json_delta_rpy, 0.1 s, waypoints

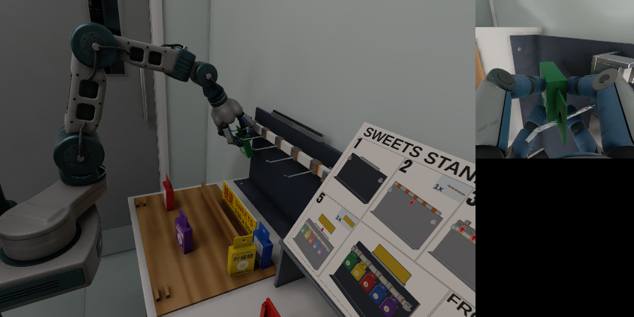R 654 154 1062, 56 -2 -83, 56 -72 40, 37, tips 0 -28 156, 27 0 156, 0 28 156, -28 0 156. Base. Camera 223 -620 1400, 43 79 -43, 89 -45 7

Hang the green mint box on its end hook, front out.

{"arm": {"position": {"x": 0.1, "y": -0.1, "z": -0.1}, "grip": 0.14, "thumb": {"thumb_x": 0.0, "thumb_y": 5.0, "thumb_z": -1.8}, "index": {"index_x": -7.9, "index_y": -2.0, "index_z": -3.7}, "middle": {"middle_x": -1.0, "middle_y": -8.0, "middle_z": -3.0}, "ring": {"ring_x": 9.0, "ring_y": -2.0, "ring_z": -2.8}}, "base": {"forward": -0.2, "left": 0.0, "turn_left": 0.0}}
